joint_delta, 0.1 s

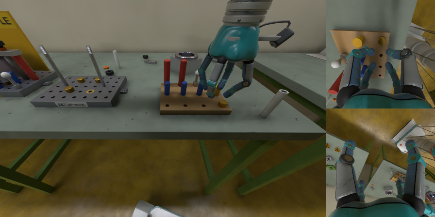R joints 95 104 -57 110 120 -115 -54, 313 -440 1195, 0 -1 -100, 0 100 -1, 126, tips 0 -73 123, 72 0 123, 0 72 123, -72 0 123. L joints 82 16 -73 84 -99 89 -32, 418 -28 889, 0 -1 -100, -42 -91 1, 36, tips 0 25 123, 25 0 123, 0 -25 123, -25 0 123. Torso joints 430. Base. Camera 157 26 1030, 71 23 -66, 31 -95 0

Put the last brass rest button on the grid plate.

R501498500500501499502500 L500443482423486476454500t500500500i500500500m500500500r500500500 B500500500
